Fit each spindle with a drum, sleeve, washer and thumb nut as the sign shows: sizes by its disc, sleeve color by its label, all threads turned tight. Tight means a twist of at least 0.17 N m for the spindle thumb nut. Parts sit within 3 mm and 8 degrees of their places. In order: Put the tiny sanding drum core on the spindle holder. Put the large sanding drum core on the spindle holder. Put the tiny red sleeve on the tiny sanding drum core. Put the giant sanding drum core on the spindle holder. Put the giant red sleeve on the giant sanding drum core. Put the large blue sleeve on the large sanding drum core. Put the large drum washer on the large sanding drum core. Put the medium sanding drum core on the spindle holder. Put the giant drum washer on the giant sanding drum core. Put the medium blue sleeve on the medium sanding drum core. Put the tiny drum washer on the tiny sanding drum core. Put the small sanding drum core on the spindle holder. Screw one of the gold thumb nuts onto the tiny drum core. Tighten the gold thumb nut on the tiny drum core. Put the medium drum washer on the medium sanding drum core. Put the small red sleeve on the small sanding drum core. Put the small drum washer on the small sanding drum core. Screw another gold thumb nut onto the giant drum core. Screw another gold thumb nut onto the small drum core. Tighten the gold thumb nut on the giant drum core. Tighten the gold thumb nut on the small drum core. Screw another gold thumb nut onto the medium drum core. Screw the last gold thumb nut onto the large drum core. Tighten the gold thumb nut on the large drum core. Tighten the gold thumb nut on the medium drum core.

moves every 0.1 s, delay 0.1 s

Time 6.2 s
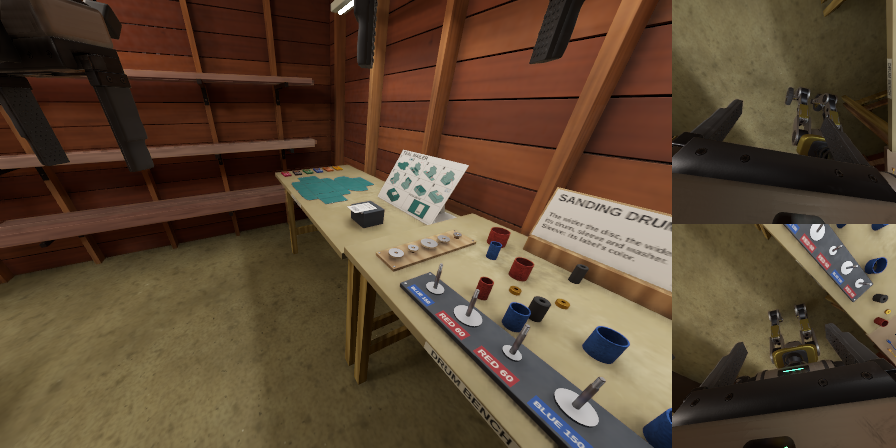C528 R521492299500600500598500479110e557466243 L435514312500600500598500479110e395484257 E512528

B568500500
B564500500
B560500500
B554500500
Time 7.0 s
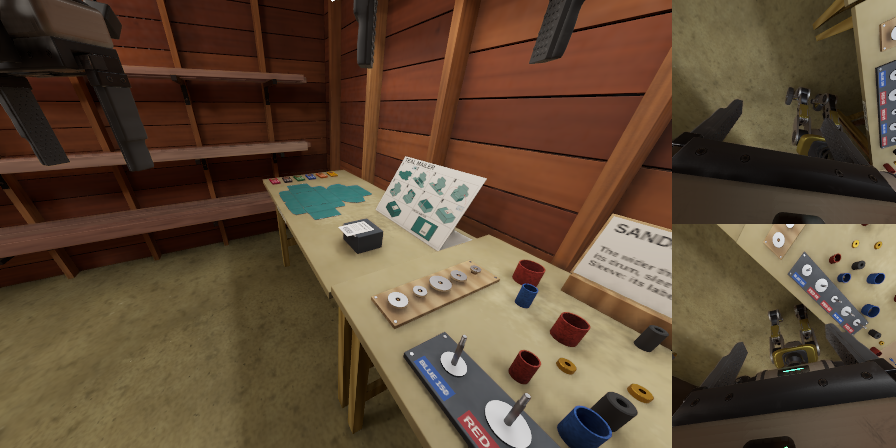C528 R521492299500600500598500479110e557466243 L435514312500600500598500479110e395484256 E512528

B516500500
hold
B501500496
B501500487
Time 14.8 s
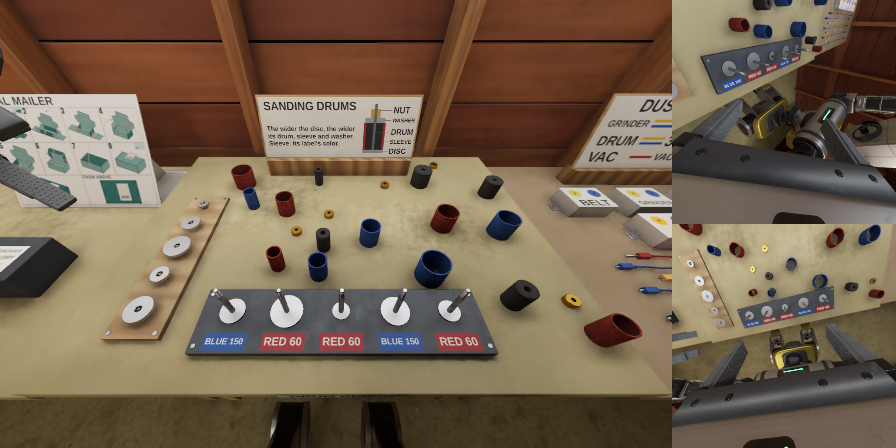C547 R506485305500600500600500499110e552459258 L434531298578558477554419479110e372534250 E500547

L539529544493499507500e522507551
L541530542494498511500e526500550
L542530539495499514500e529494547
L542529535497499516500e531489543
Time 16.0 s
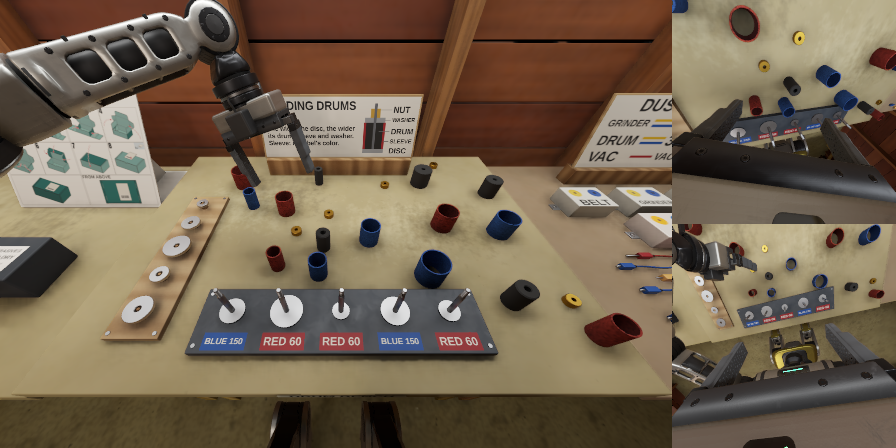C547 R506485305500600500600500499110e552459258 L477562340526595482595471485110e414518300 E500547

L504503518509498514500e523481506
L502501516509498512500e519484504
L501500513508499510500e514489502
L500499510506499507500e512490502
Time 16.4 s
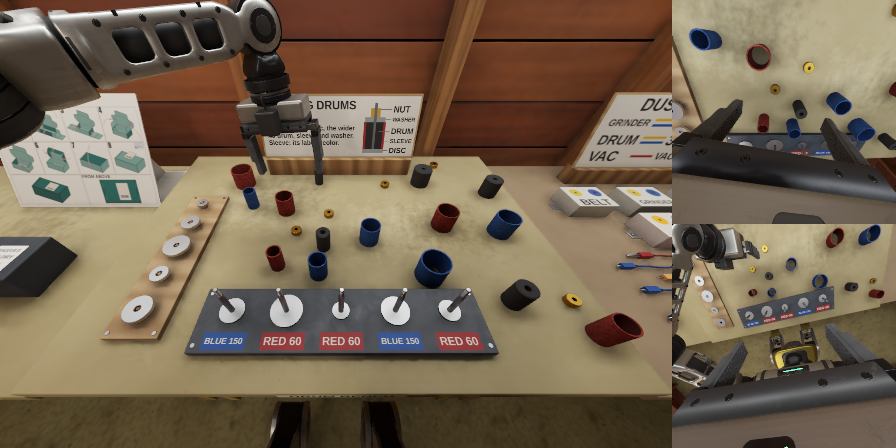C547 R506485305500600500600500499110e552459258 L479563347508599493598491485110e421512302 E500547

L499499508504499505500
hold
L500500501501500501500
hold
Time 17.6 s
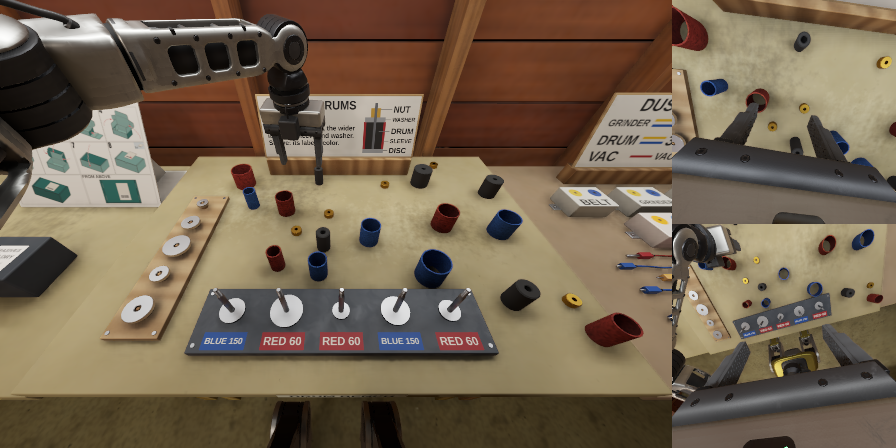C547 R516494313500600503600500493102e564461263 L483570365502599515599500486070e430513305 E500547

R535533525502506500500 L512522551516500498500
R535533525502506499496 L512522549516500498490
R535532525503506499500e529517511 L511520542514500498500
R535532524503506499497 L508517533511500498500
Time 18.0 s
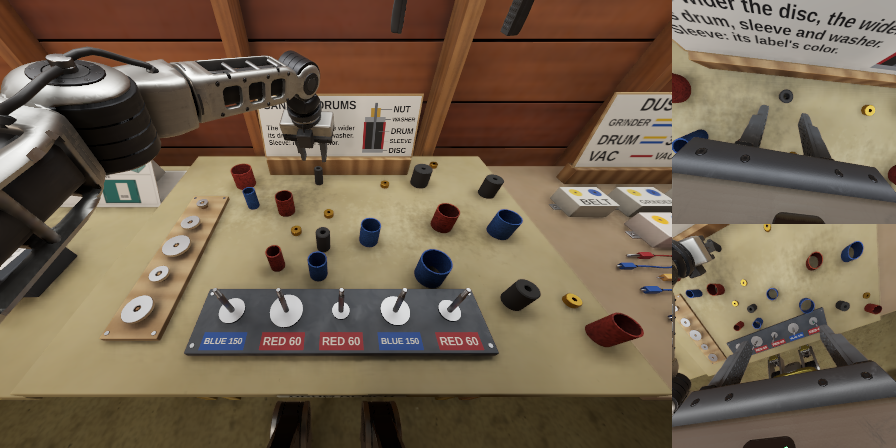C547 R531509323501600506599500484095e578467268 L488579386505593537599500486043e442522307 E500547

R536533525503507500500 L505514520507500499500
R535532524503507500496 L502511509
R535532524502506499500e521520509 L500507504502500500500
R535532525502506499497e522525512
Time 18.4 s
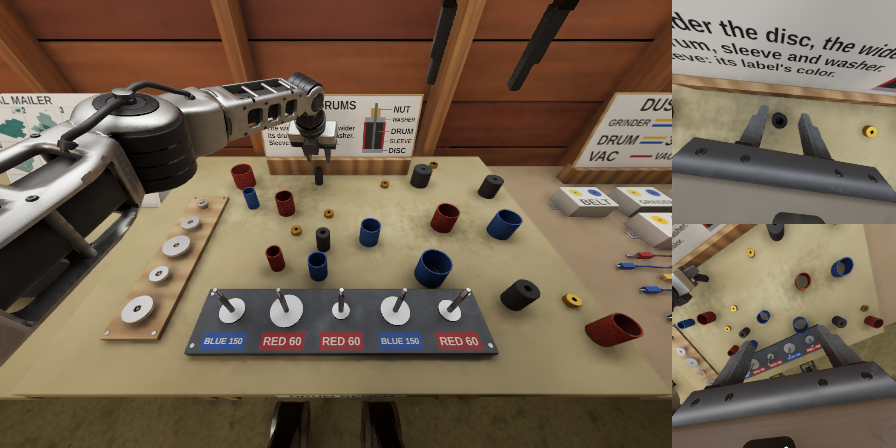C547 R546523333502599510597500474088e589475272 L490585394506590544599500486043e449528308 E500547

R535533525503506499500e520525510
R535533524503506499496e516521507
R535532524503506499500e515524509 L500500500
R535532525503507499497e514524509
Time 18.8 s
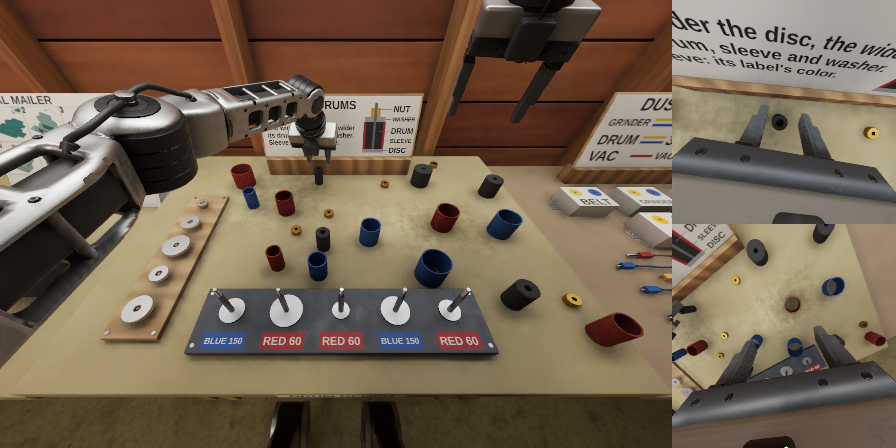C547 R564538345505599513594500465081e599488277 L490585394506589545599500486043e449529308 E500547

R536533525502507499500e511522508
R535532525502506499496e509524509
R535532524503506499500e508524509
R536533524503506498497
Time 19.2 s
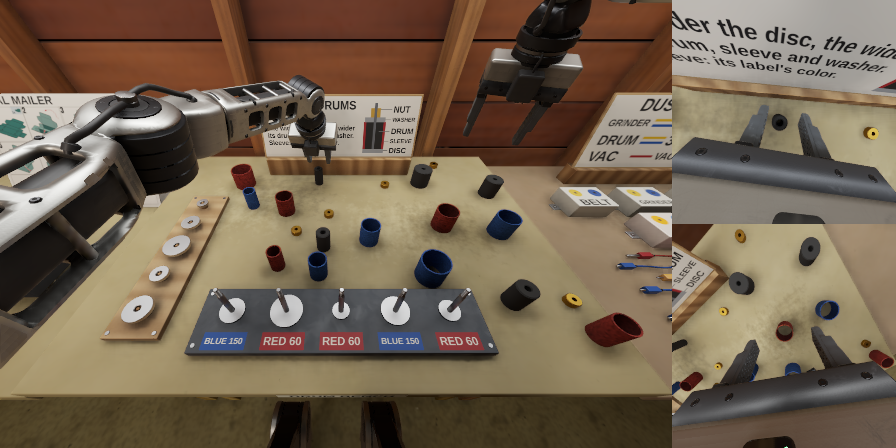C547 R577551355507599515590500457074e602495280 L490585394506589545599500486043e450529308 E500547

R536532525503506498500
R535532525503506499496
R535533525502507499500 L500500500
R535533524502507498497
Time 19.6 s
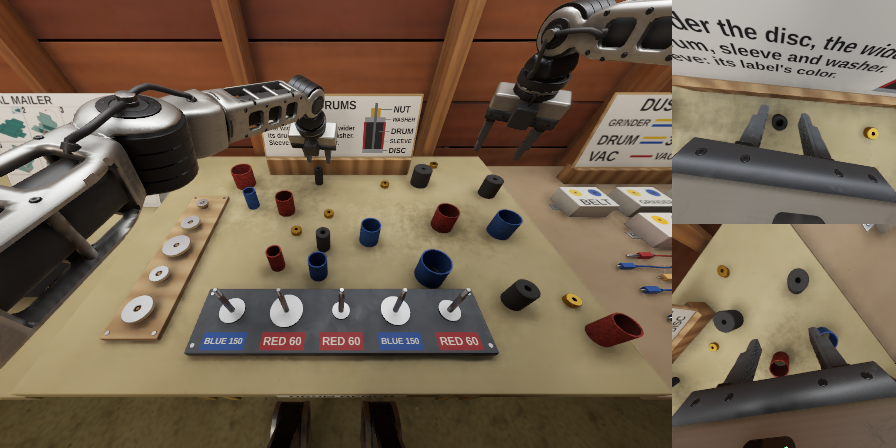C547 R594567366511598518585500447067e603507286 L490585394506589545599500486043e449529308 E500547

R534532524503506498500
R533530523503505498500
R528527520502505499500
R520523516502504499500
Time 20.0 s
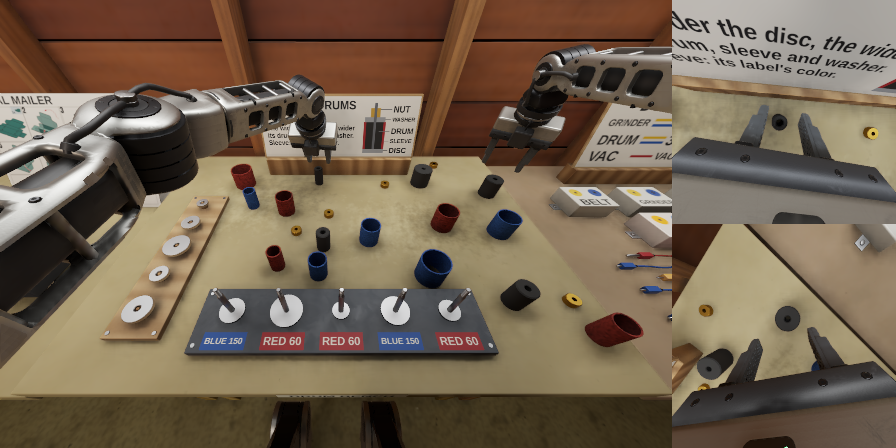C547 R609580375515597520580500440064e597518293 L490585394506589545599500486043e449529308 E500547

R511517509
R505511504501501500497
R502506502500500500497
hold
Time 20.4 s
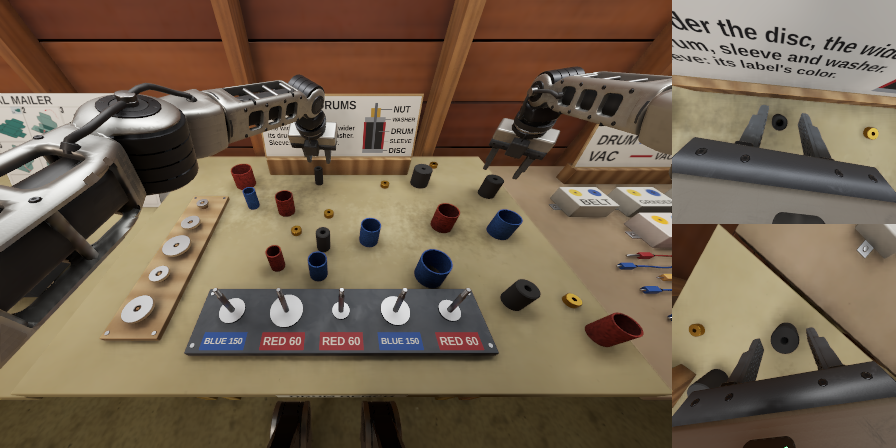C547 R612586378516597520579500438061e595522296 L490585394506589545599500486043e449529308 E500547

R499501500500500500500
hold
R500500500
hold
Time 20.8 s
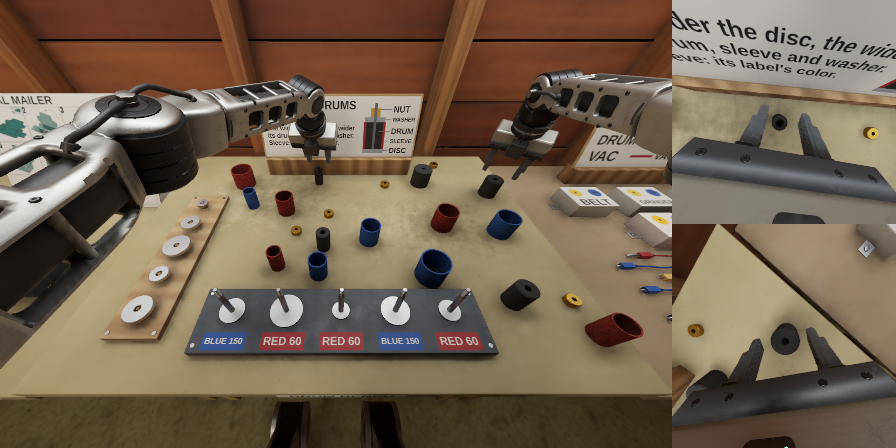C547 R612586378516597520579500439061e594523296 L490585394506589545599500486043e449529308 E500547

L500501500
L500509500
L500517500
L499524500
L499526501
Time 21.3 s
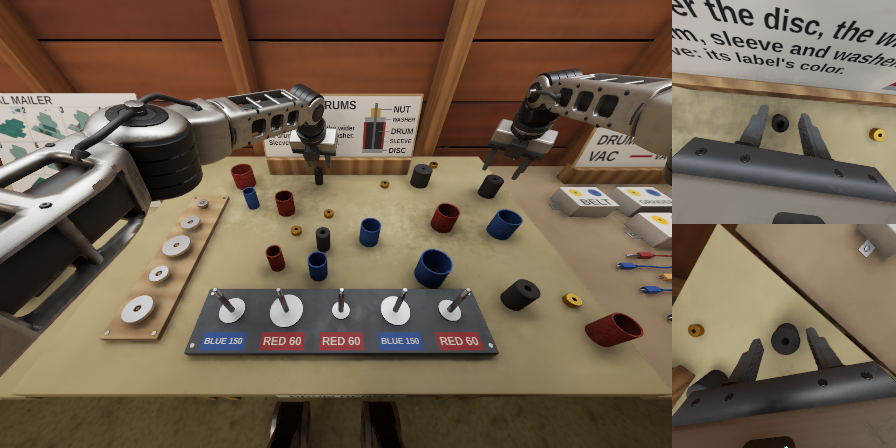C547 R612586378516597520579500439061e594523296 L490590394506589545599500486043e450531307 E500547

L500523501
L500515500
L500507500
hold
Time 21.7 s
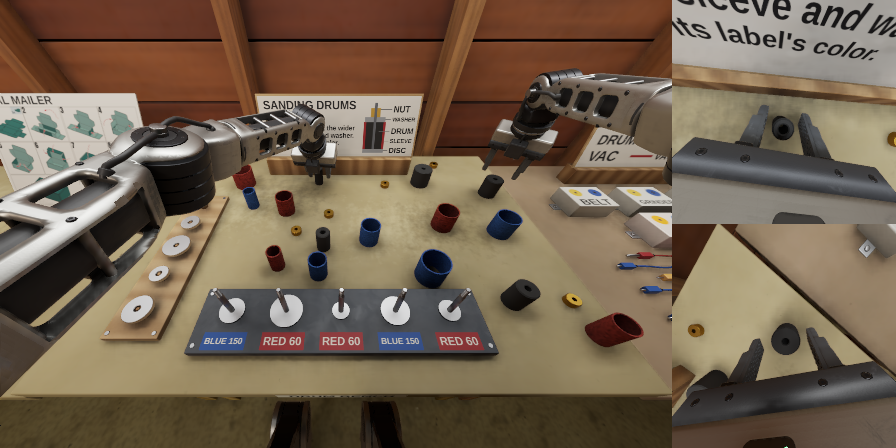C547 R612586378516597520579500439061e594523296 L489599394506589545599500486043e452536307 E500547

hold
L500500500500500500477
hold
hold
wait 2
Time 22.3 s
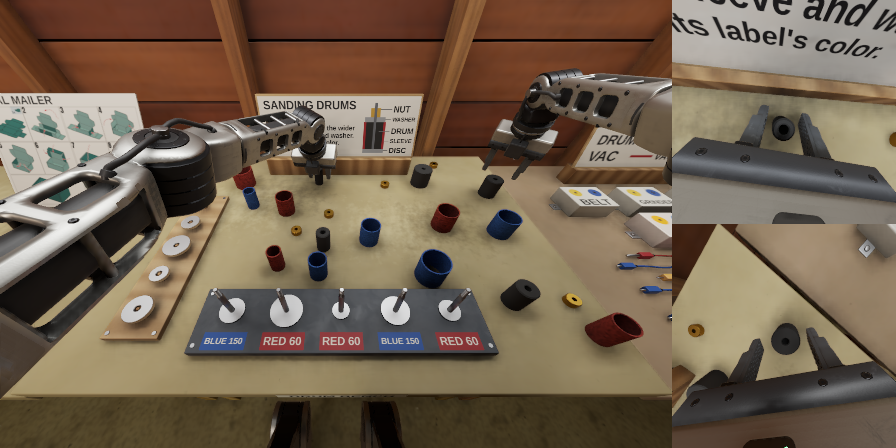C547 R612586378516597520579500439061e594523296 L489599394506589545599500486035e452537307 E500547

hold
L500498500
L500491498
L501482495e487484502
L502478484e475475503
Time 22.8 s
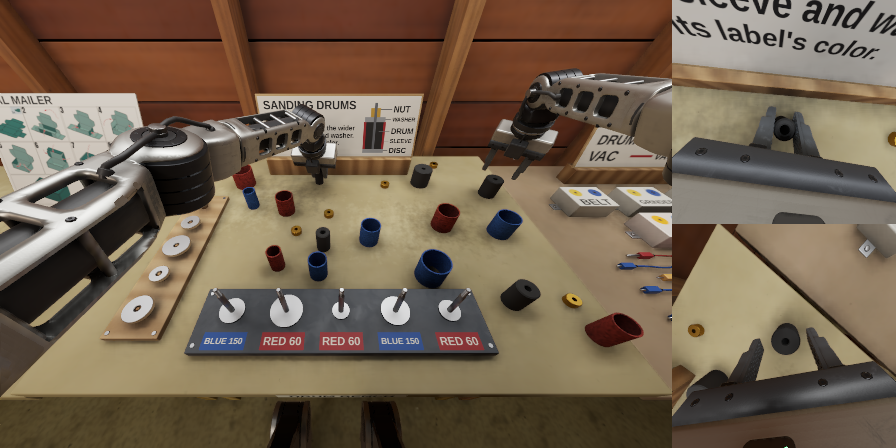C547 R612586378516597520579500439061e594523296 L489597394506589545599500486023e451536307 E500547

L504477473e468471501
L505480463
L506484454
L507487448
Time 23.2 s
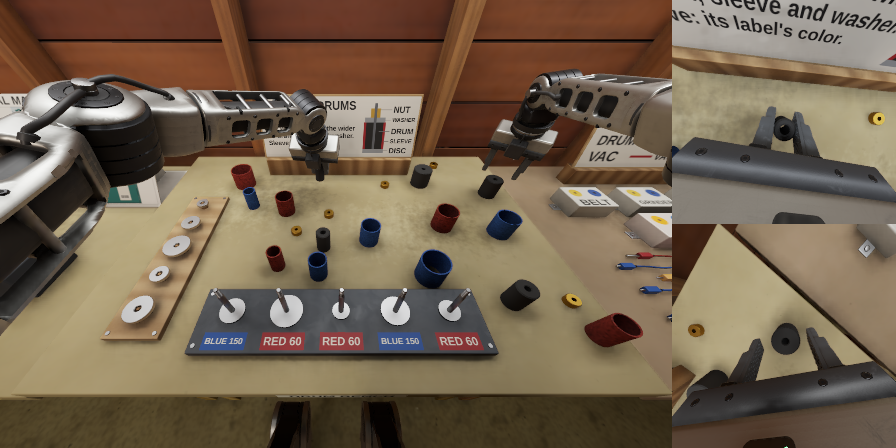C547 R612586378516597520579500439061e594523296 L491588383506589545599500486024e439525307 E500547

L508487445e478476493
L509487445e484478493
L509487446e488480493
L509487446e492483494
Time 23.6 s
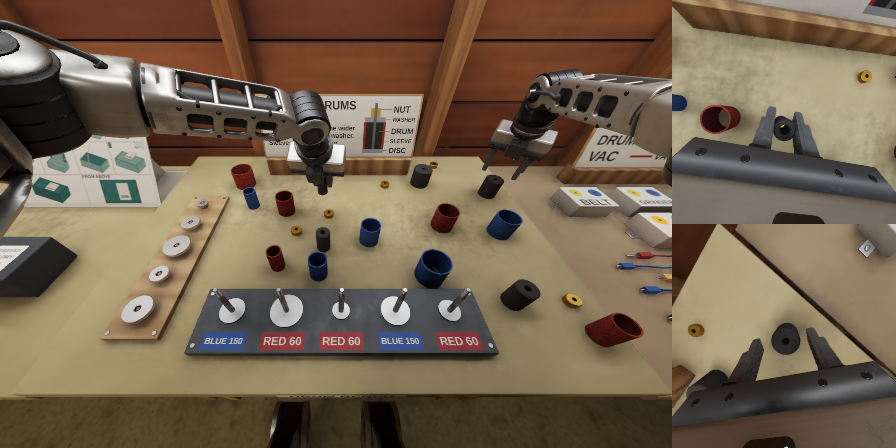C547 R612586378516597520579500439061e594523296 L494583361506589545599500486024e428514305 E500547

L508487446e494483494
L509487446e498484495
L509487446e502485496
L509488446e506486497
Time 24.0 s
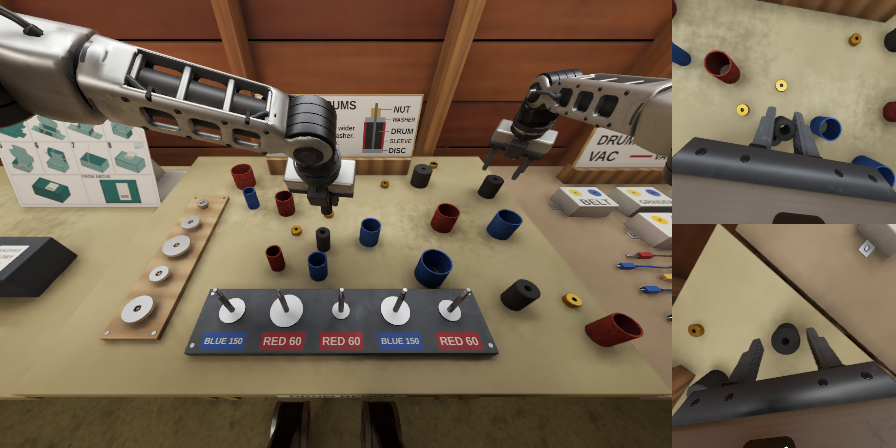C547 R612586378516597520579500439061e594523296 L498576334506589545599500486024e426506301 E500547

L509487446e510484497
L509487447e514484497
L509487447e518484497
L509489452e520486498
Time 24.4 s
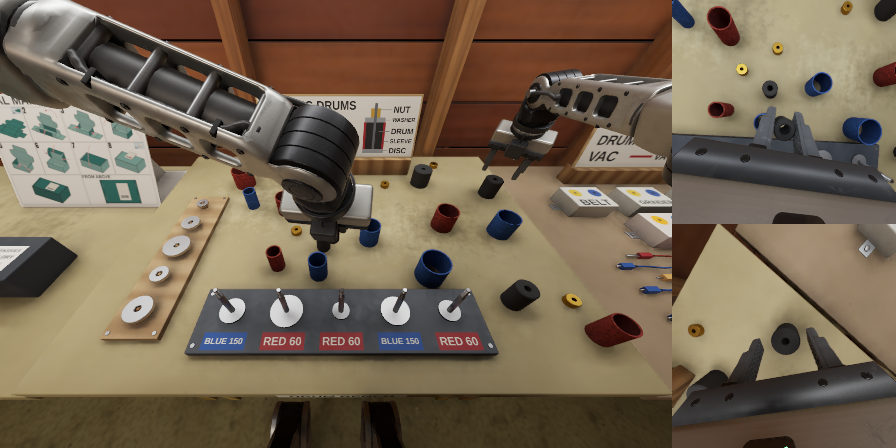C547 R612586378516597520579500439061e594523296 L500572314506589545599500486024e429500300 E500547

L508491459e520488498
L506495469e517492499
L504500480e513496500
L502503490
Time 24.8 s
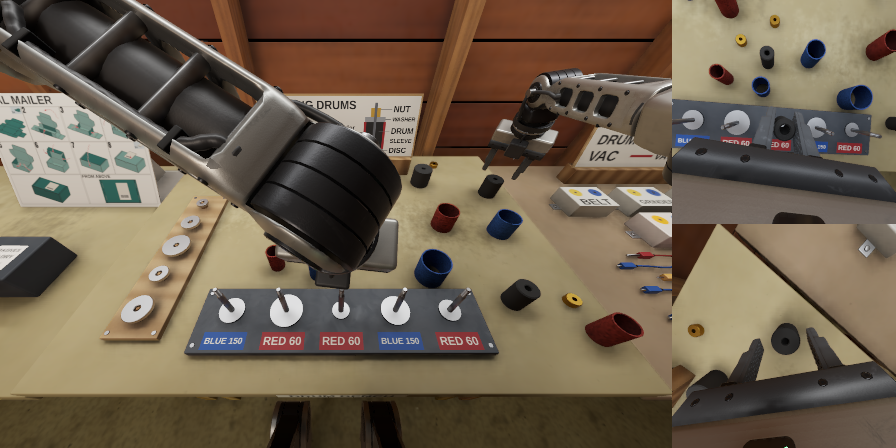C547 R612586378516597520579500439061e594523296 L503568297506589545599500486024e437495299 E500547

L501504496
hold
L500502500
hold
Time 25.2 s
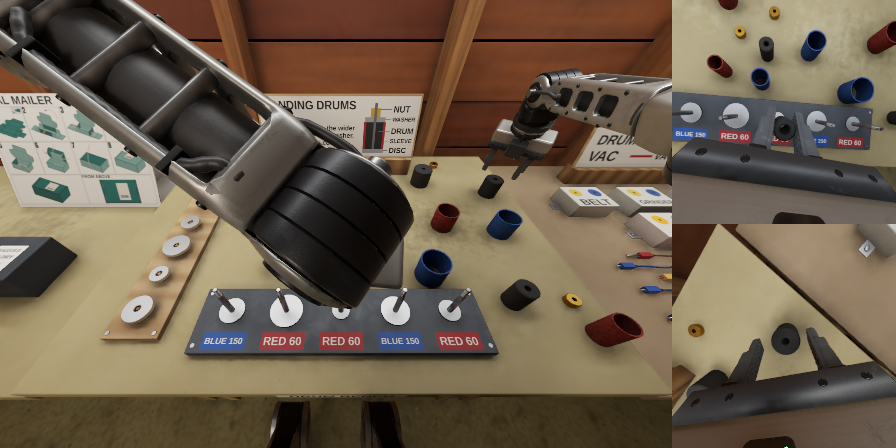C547 R612586378516597520579500439061e594523296 L504569294506589545599500486024e440495300 E500547

hold
hold
hold
R500508500 L500505499
R500518500 L500511499
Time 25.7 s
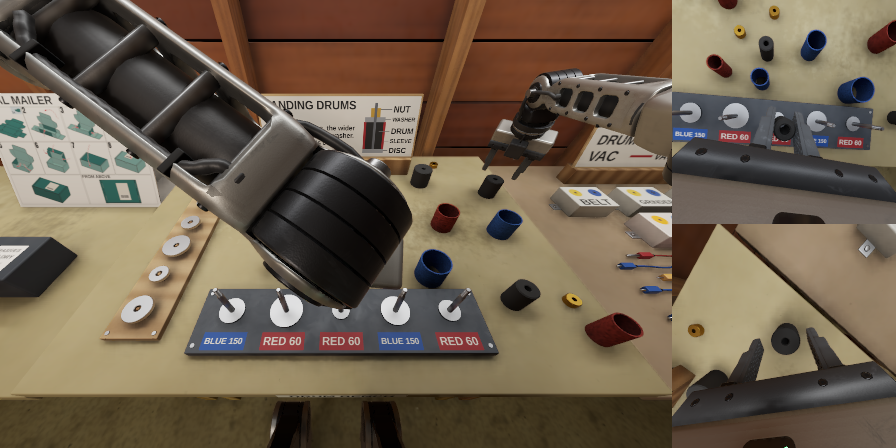C547 R612586378516597520579500439061e594523296 L504569294506589545599500486024e440495300 E500547

R500525501 L500513499
R500525501 L500513499
R500521500 L500516500
R500515501501500500479 L500519500
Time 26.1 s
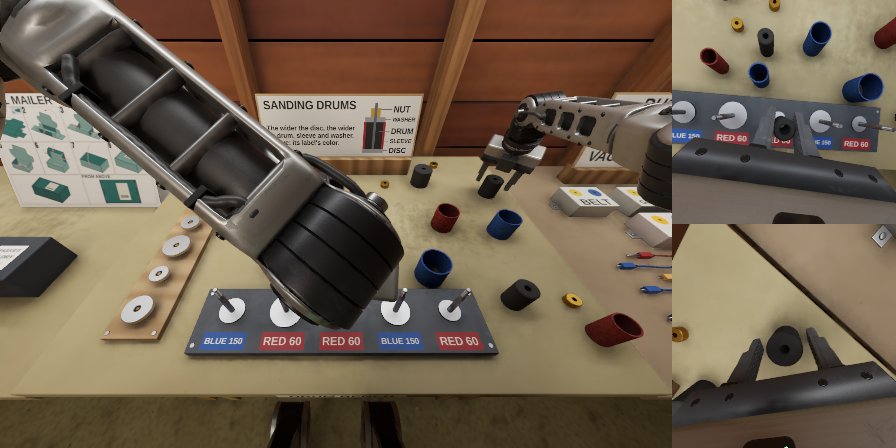C547 R612597378516597520579500439061e592529297 L504576293506589545599500486024e442499302 E500547

R500508501 L500524500
L500528500
R500502500 L500529500
L500527499e509515505
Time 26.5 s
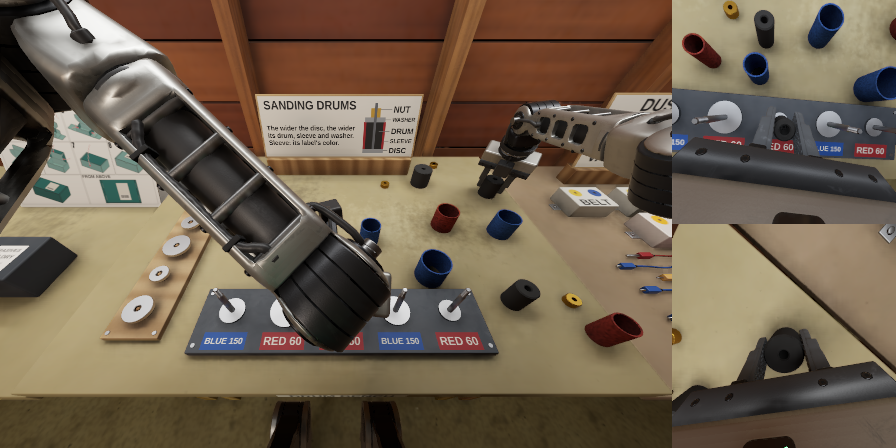C547 R612599378516597521579500439044e592530297 L504587294506589545599500486024e446506304 E500547

L500521499e508511503
R500501500 L500514499499500500512e504507502
R500493500 L500507499
R498481498
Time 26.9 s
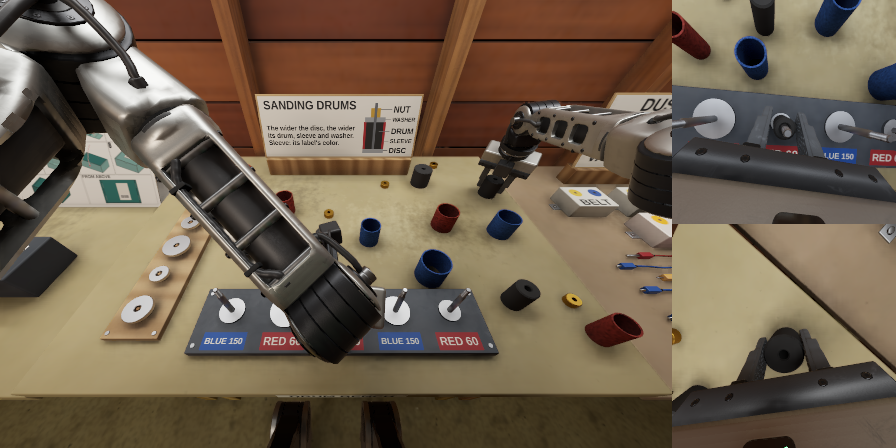C547 R612599378516597521579500439044e592530297 L503594293506589545599500486036e448509305 E500547

R492467492
R485461483 L500498499
R476468473499500500500 L500491499499500500500
R469480466 L500482499497500500500
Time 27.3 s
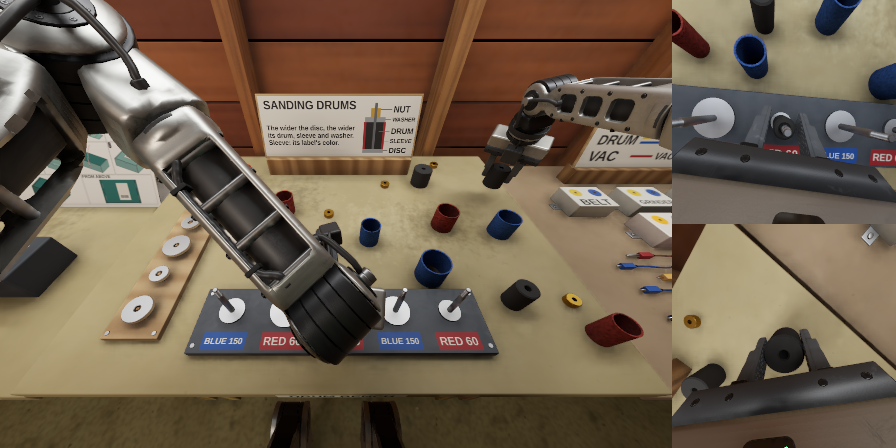C547 R607585374516596521579501439044e599520292 L504594293506589544599500486036e448510305 E500547

R464487462 L499470500494500501500
R462488460e521491477 L497459500491500502503
R461488459e518496480 L485463508487500502500
R462488460 L471476519485500502503
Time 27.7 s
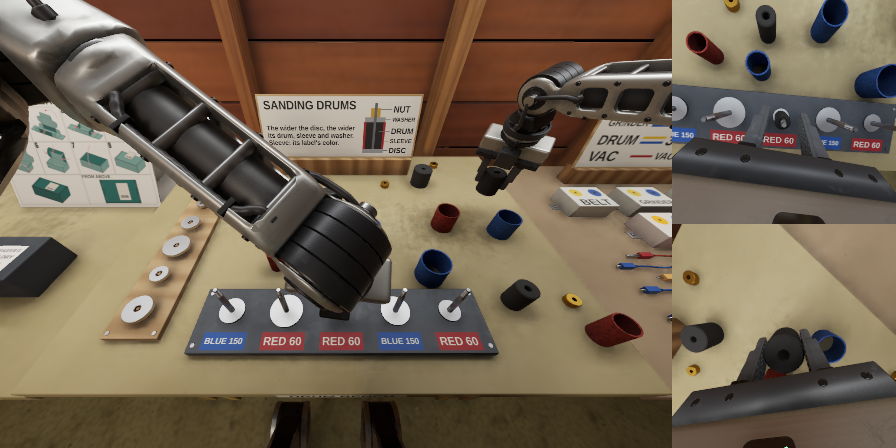C547 R592580357516597521579500439044e609512282 L502580293505594535599500486039e441503303 E500547

R461488460 L461494527486500501500
R460488459 L458508530487500501504
R461488459 L457514531488500502500
R462488460 L458515530489500502500
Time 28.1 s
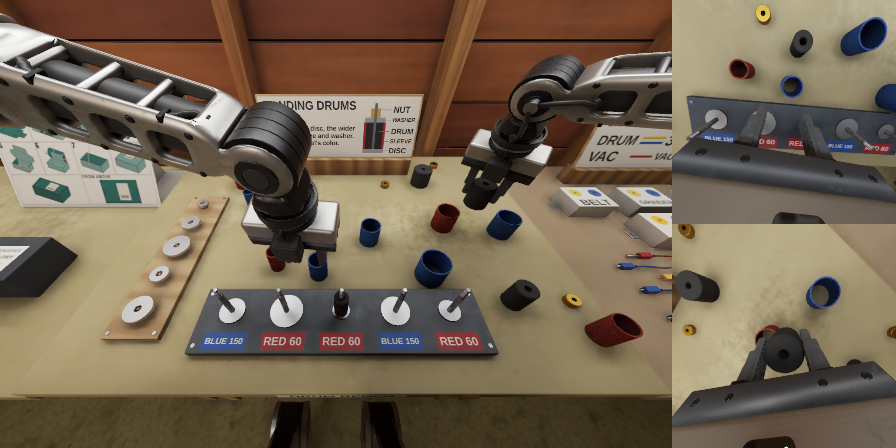C547 R575575340516596521579500439044e613509276 L486578305503599514599499487046e417506298 E500547

R461488460e495487500 L463514526491501502500
R461488459e491485503 L469513522492501502500
R461488459e487484506 L480512514495500501500
R461489459 L490511507498500501503
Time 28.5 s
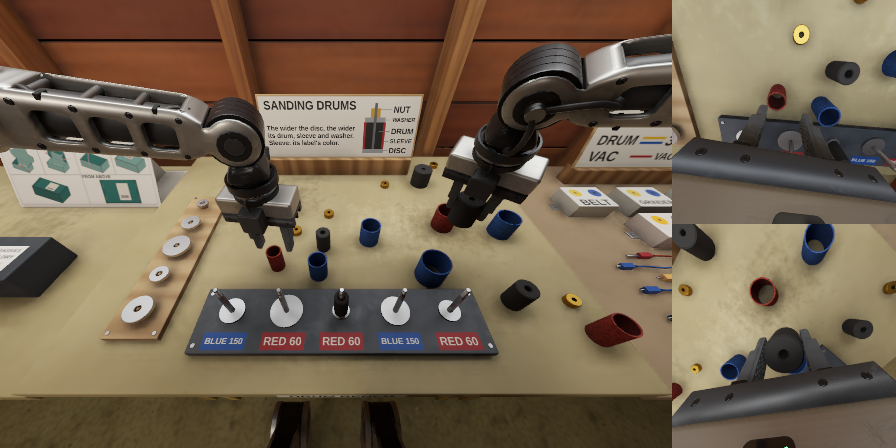C547 R559570323516596521579500439044e612504275 L471584316501600501599499486046e404513294 E500547

R461489459 L496508503
R461488459
R461488460
R461491461e465476514
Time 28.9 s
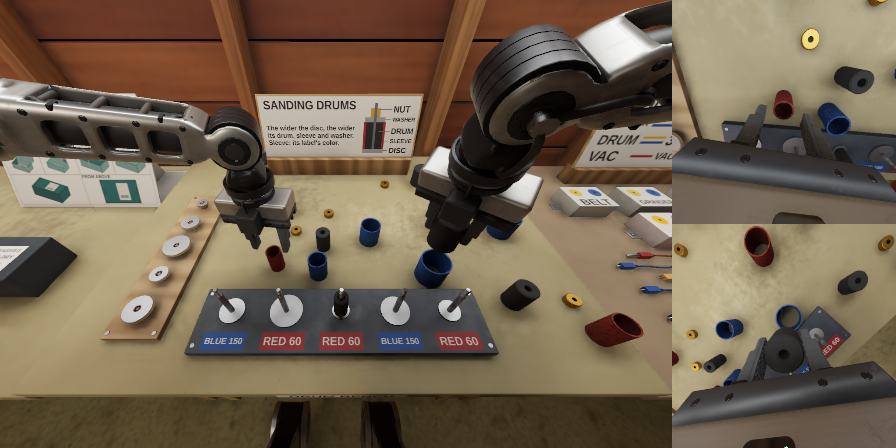C547 R540564304516596521579500439044e601494281 L470587317500600500599500486049e403515294 E500547

R467499466
R474509473
R484515484
R492514493
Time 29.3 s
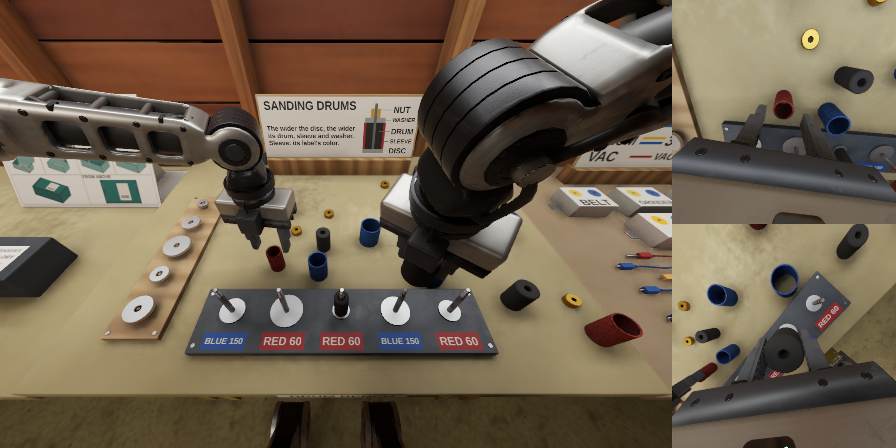C547 R530566293516596521579500439044e590489285 L470587317500600500599500486049e404515294 E500547

R497509498
R499505499
R500502500
R500501501
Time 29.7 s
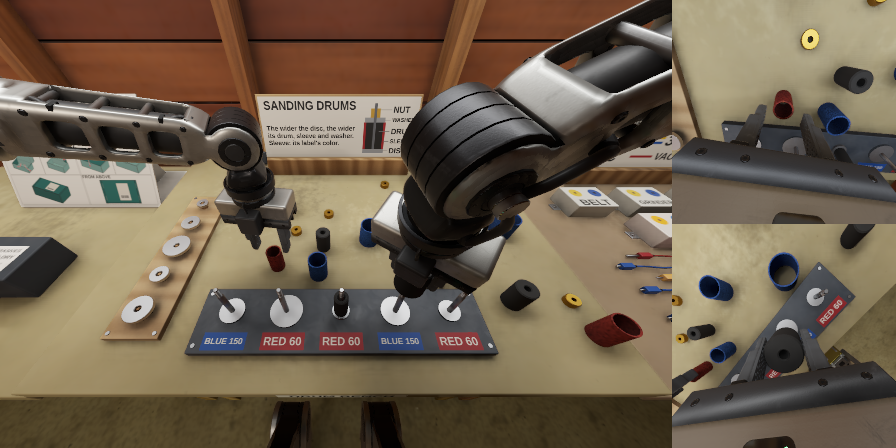C547 R529570292516597520579500439044e587490288 L470587317500600500599500486049e403515294 E500547

hold
R500500500
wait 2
R500505500
R499510500
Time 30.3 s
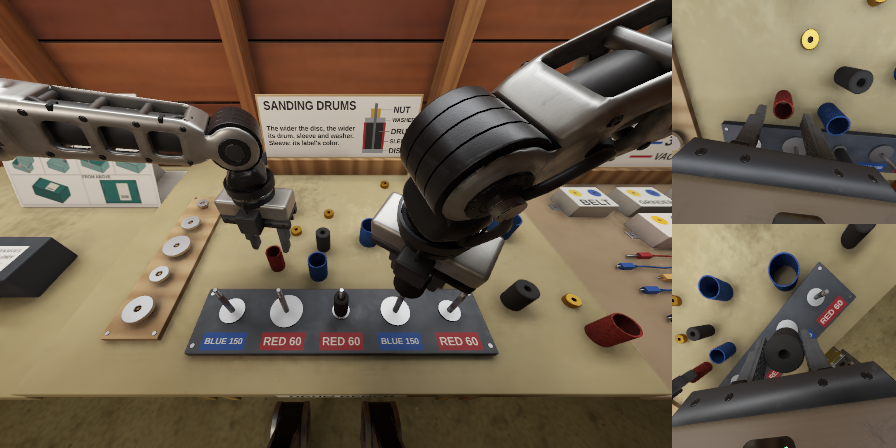C547 R529570292516597520579500439044e587491288 L470587317500600500599500486049e403515294 E500547

R499512500
R499513500
R500515500e493505505
R500519500
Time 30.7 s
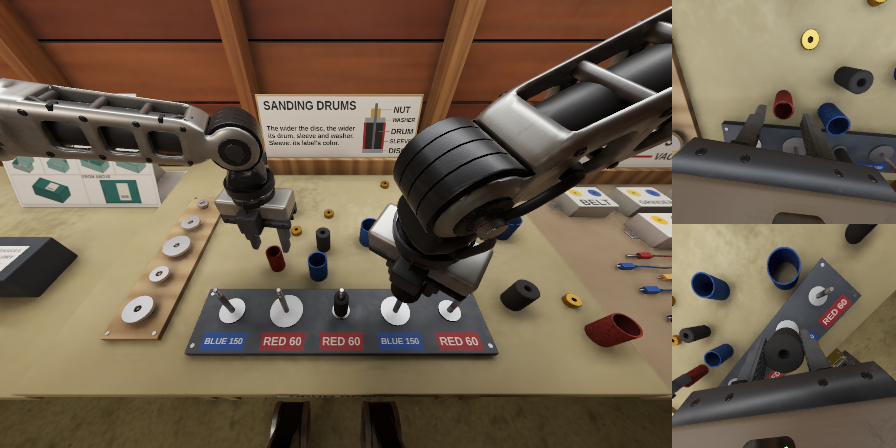C547 R528576292516597520579500439044e584493291 L470587317500600500599500486049e403515294 E500547

R500523500
R500527500
R500528499
R500526499 L500502500
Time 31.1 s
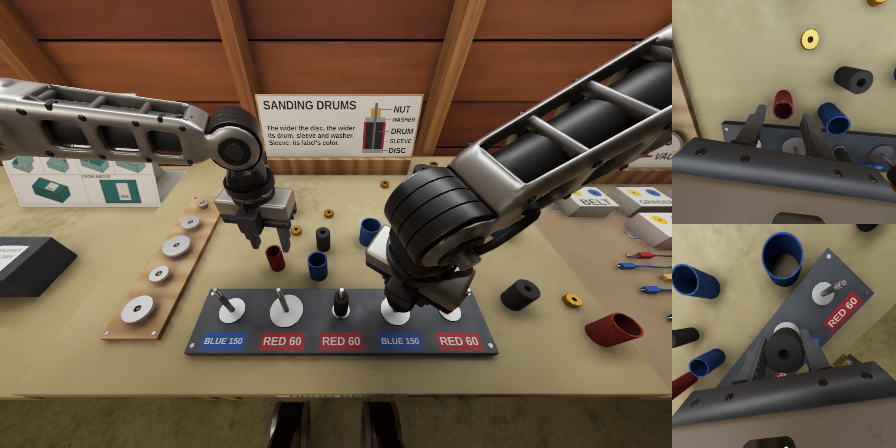C547 R529585292516597520579500439044e582498295 L470587317500600500599500486049e403515294 E500547

R500519500 L500508500
R500513500500500500512 L500515500
R500506500 L500521500e502507503
R500502500 L499523500e502508503
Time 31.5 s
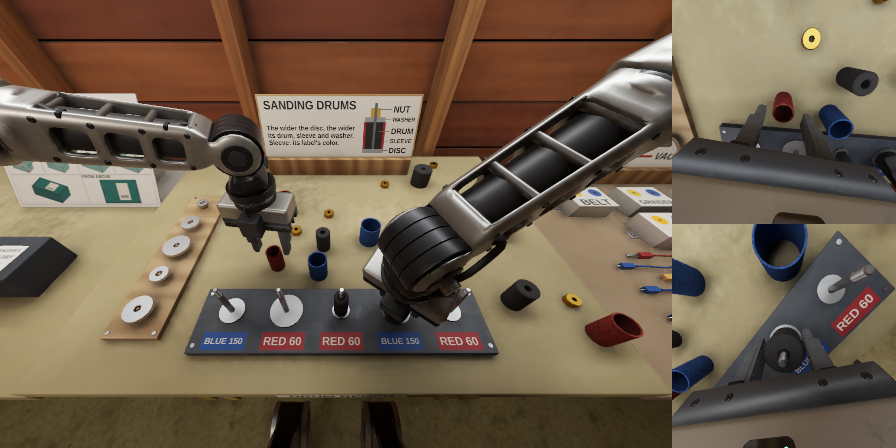C547 R529594292516597520579500439056e579504299 L470590317500600500599500486049e404516294 E500547

L500519501e502509503
R500498500 L500513501500500500479e501507502
R500491500500499500500 L500507500e501502501
R500481501501498499500
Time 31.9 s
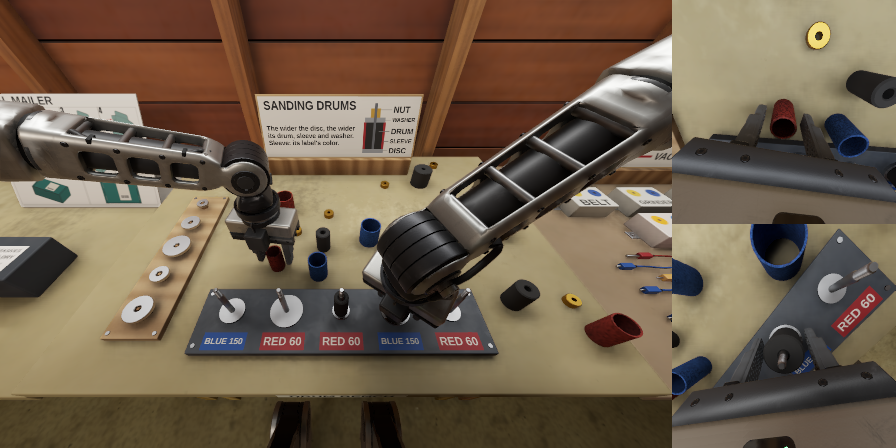C547 R529594292516597520579500439056e579503298 L470598317500600500599500486030e405520296 E500547

R502469507501495499500e512477485
R505462515501493499500e521475479
R511470530501493499500e528487480
R516485544501493499503e528502486 L500500500
